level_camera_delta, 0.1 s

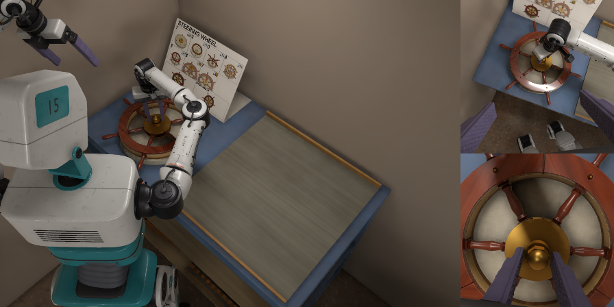R -301 1207 1094, 0 100 0, -98 0 -22, 42. L -462 782 935, 25 93 27, 95 -19 -25, 128. Base. Camera 1311, 0 80 60, 100 0 0

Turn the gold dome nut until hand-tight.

R500500500500501500460 L500500500 B500500500
